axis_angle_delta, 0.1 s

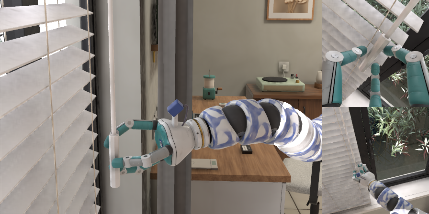R 170 773 1214, 38 91 -17, 92 -39 0, 37, tips 0 -26 146, 23 13 147, -23 13 146. Camera -455 1220 1503, 72 -65 -25, -67 -75 0

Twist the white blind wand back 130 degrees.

position: -0.2 -0.1 0.2; rotation: 0.01 -0.02 -1.00 11.3; thumb: 0.0 -0.1 0.0; index: 0.0 0.0 0.0; middle: 0.0 0.0 0.0
